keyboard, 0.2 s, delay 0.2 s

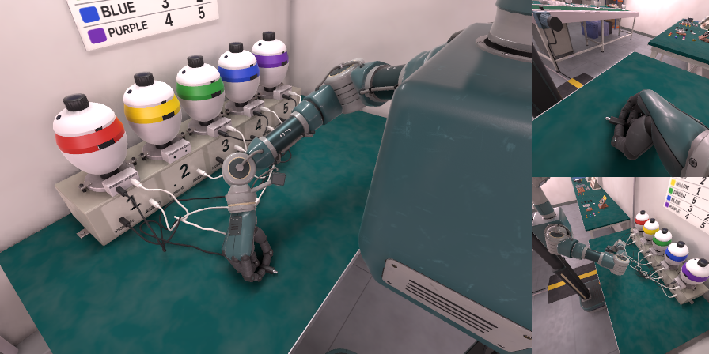R -21 542 356, 42 88 -20, -42 0 -91, 2, tips 18 33 106, 19 58 108, 6 44 74, -10 40 66, -21 39 60. Base. Camera 538, -2 62 78, 100 3 0

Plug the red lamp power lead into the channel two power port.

> r15 x2 thumb 1 4 -2 index 2 -4 -3 middle 0 0 -1 ring 0 0 -1 little 1 0 -1
